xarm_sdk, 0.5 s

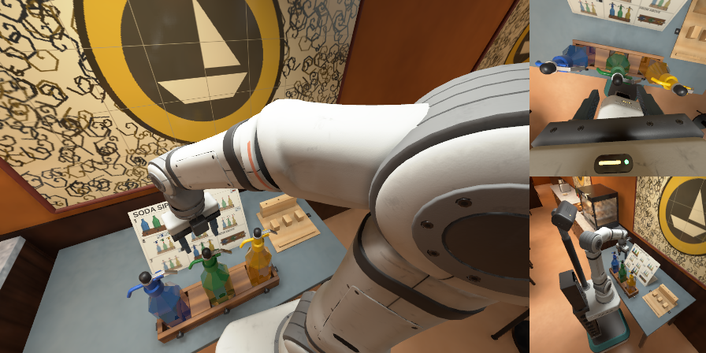R 314 204 1135, 1 1 -100, 40 -92 0, 65. Base. Camera 5 126 1578, 73 -21 -65, -28 -96 0
arm.set_servo_cartesian([313.7, 204.0, 1134.5, -179.9, -0.6, 23.7])
arm.set_gripper_position(499)
base.move(0.0, 0.0, 0.0)

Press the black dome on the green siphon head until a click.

arm.set_servo_cartesian([313.5, 203.9, 1168.2, -179.9, -0.6, 23.7])
arm.set_gripper_position(847)
base.move(-0.1, 0.0, 0.0)
